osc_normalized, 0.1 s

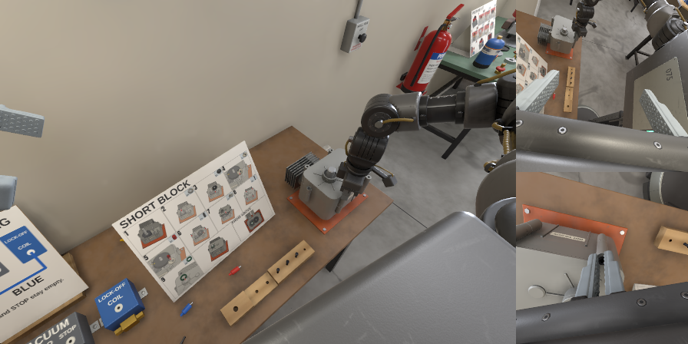R 385 -479 169, 0 0 -100, -60 80 0, 9. L 332 68 664, -13 -81 -57, -96 -3 26, 110. Base. Camera 118 -37 805, 57 -30 -77, -47 -88 0

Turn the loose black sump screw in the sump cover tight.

[0.002, 0.000, -0.001, -0.004, -0.002, -0.358, 1.00, 0.000, 0.000, 0.000, 0.000, 0.000, 0.000, -1.00, 0.000, 0.000, 0.000]
